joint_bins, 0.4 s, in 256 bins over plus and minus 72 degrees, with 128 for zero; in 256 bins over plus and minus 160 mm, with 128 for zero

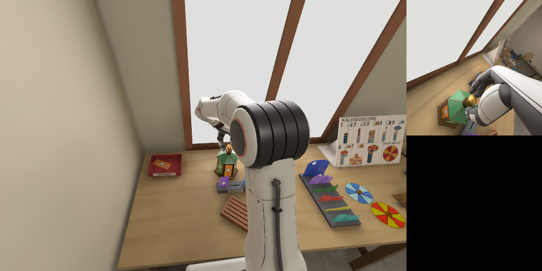R joints -7 22 99 -62 74 83, 647 -61 207, -2 0 -100, 23 -97 -1, 40, tips 21 36 176, 34 97 178, 9 97 178, -14 58 93, -30 56 84. Torso joints 522. Base. Camera 26 147 819, 76 -9 -64, -12 -99 0

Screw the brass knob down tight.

140 111 151 146 68 86 75 128 128 128 128 128 128 128 128 128 128 128 128 128 128 128 128 128 128 128
